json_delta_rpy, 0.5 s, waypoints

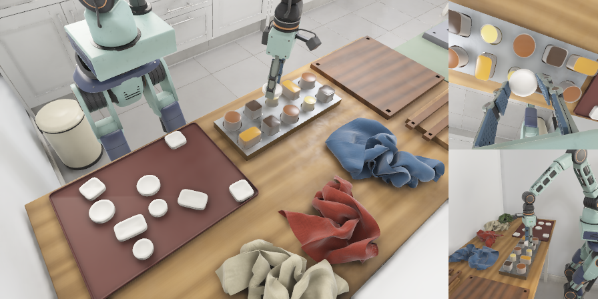R 425 289 112, -1 -1 -100, 52 -85 0, 58. Base. Camera 868 -256 669, -48 40 -78, 62 79 2

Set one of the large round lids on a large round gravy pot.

{"arm": {"position": {"x": -2.7, "y": 120.7, "z": -2.3}, "rotation": {"roll": 0.6, "pitch": 0.0, "yaw": -11.8}, "grip": 0.35}, "base": {"forward": -0.6, "left": 0.3, "turn_left": 0.0}}
